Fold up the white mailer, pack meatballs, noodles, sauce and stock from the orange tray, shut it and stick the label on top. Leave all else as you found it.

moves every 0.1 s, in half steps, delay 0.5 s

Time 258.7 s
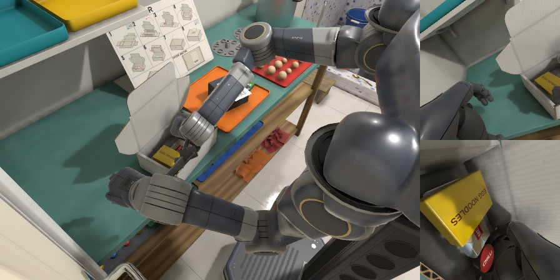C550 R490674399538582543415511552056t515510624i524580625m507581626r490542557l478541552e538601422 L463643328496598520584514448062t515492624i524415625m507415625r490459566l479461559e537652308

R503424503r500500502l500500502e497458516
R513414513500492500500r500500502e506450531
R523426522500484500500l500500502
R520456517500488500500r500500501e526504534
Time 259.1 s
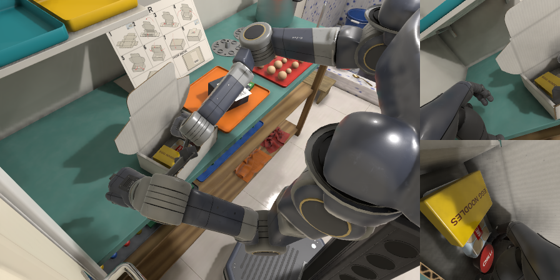C550 R490674399538582543415511552060t515509624i524584625m506584626r490541563l479539557e538601422 L463643328496598520584514448062t515492624i524415625m507415625r490459566l479461559e537652308

Re524554512
Re521576497
Re523578491
Re524576483
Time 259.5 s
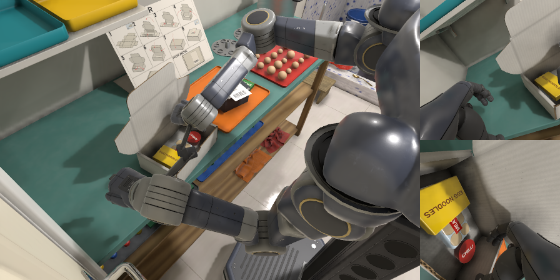C550 R492657402535582546412511547060t515509624i524584625m506584626r490541565l479539559e540591430 L463643328496598520584514448062t515492624i524415625m507415625r490459566l479461559e537652308

Re525570479
R503500500502498501500e525566476
Re523564469
Re522562464
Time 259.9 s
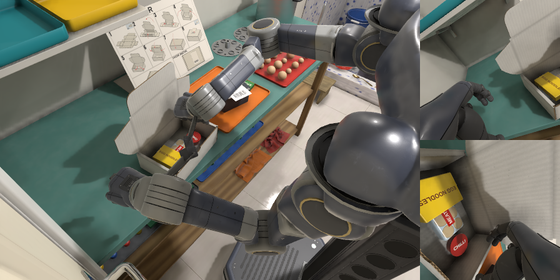C550 R493655402534582546411511545060t515509624i524584625m506584626r490541566l479539560e545606430 L463643328496598520584514448062t515492624i524415625m507415625r490459566l479461559e537653308

Re522556461
Re520550457
Re520546454
R504498501t500502500i500499500m500499500e522544454
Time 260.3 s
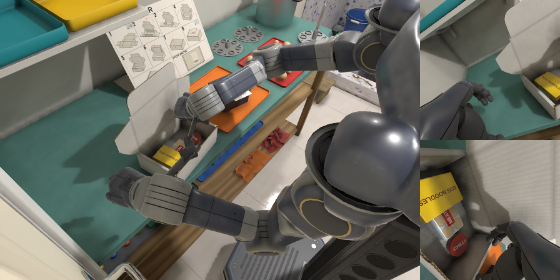C550 R493655402533582546411511545060t515509624i524584625m506584626r490541566l479539560e551621425 L463643328496598520584514448062t515492624i524415625m507415625r490459566l479461559e537652308

R522494521500488500500t500505500i500498500m500497499l500500499e546544478
R546488545502472501500t500501500i500499500m500499500l501500500e577542514
R559486561500464503500e598540529
R563490562500464503500m500501500e607538521
